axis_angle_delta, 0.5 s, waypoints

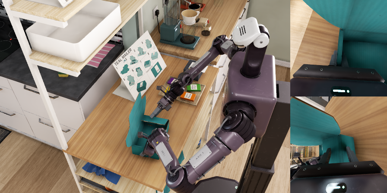R 499 -110 87, 53 63 -57, -1 -66 -75, 50. L 502 110 25, 50 0 -87, -2 -100 -1, 9. Base. Camera 176 1000 1374, 22 -68 -70, -96 -27 -5

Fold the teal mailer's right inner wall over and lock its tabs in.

right position: 0.2 1.0 -0.8; rotation: -1.00 0.05 0.01 20.0; gripper: 5.3
left position: 0.0 -0.1 -0.7; rotation: -0.03 -0.97 0.24 1.2; gripper: 0.0
base: 0.0 0.0 0.0
